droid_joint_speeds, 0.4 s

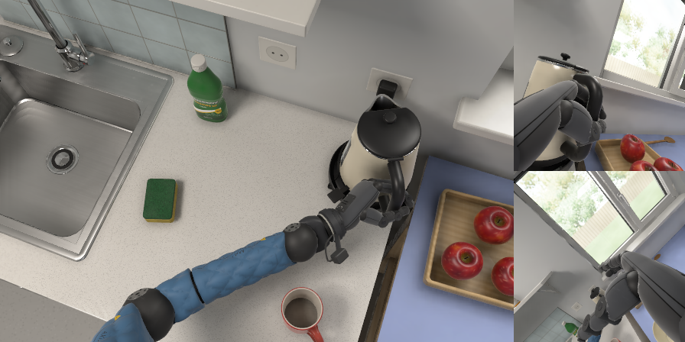R joints 71 40 -34 123 -105 54 -77, 438 -36 549, -11 98 -16, 99 10 -1, 96, tips 17 -13 122, 29 106 124, 6 107 125, -18 107 121. L joints 26 30 -12 72 -8 -9 95, 695 398 143, 81 -43 -41, -58 -70 -41, 0, tips 17 -42 120, 24 -57 122, 6 -53 121, -14 -58 121. Torso joints 491. Camera 348 194 1114, 12 38 -92, 91 -41 -5

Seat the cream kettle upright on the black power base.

[0.00, 0.00, 0.00, 0.00, 0.00, 0.00, 0.00, 0.00, 0.000, 0.000, 0.000, 0.000, 0.000, 0.000, 0.000, 0.000, 0.000, 0.000, 0.000, 0.000, -0.03, 0.01, 0.01, 0.03, 0.00, 0.00, 0.00, 1.00, 0.000, 0.000, 0.000, 0.000, 0.000, 0.000, 0.000, 0.000, 0.000, 0.000, 0.000, 0.000, 0.000]
